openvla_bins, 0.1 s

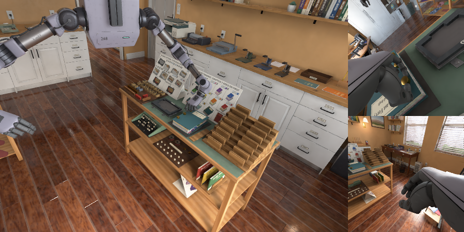R -591 54 826, 26 49 83, 91 18 -39, 14, tips 15 32 125, 22 62 125, 5 61 126, -11 40 66, -27 37 60. L 125 -35 1522, -9 82 56, 79 -28 55, 9, tips 16 -28 108, 22 -60 110, 5 -45 63, -12 -43 56, -28 -40 51. Base. Camera 867, 8 -82 -56

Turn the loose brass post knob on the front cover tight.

128 128 128 128 128 128 37 128 128 128 128 128 128 128 128 128 128 128 128 128 128 128 128 128 128 129 110 115 23 128 128 128 128 129 128 128 128 128 128 128 128 128 128 128 128 128 128
